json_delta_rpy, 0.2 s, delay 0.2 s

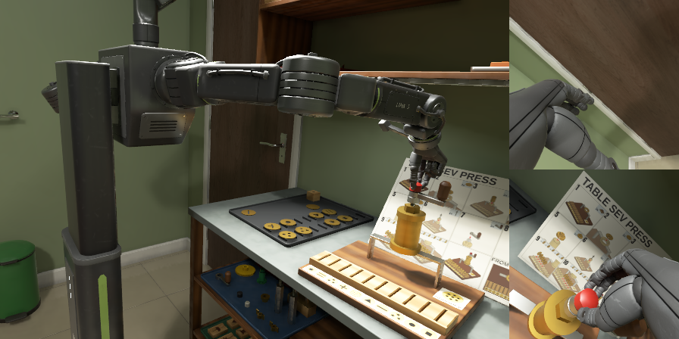R 506 -538 1096, -5 4 -100, 100 5 -5, 19, tips 12 23 105, 19 56 106, 5 55 105, -8 36 47, -18 35 43. L 294 608 1241, 31 14 -94, -85 -40 -34, 81, tips 13 10 103, 18 -89 104, 3 -90 105, -11 -90 102, -24 -88 86. Base. Camera -287 -917 1304, 60 76 -24, 79 -61 6

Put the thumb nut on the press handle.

{"right": {"position": {"x": 0.0, "y": -1.0, "z": 0.7}, "rotation": {"roll": -0.1, "pitch": -0.8, "yaw": -15.6}, "grip": 0.05}, "left": {"position": {"x": 0.1, "y": -0.3, "z": 0.1}}}
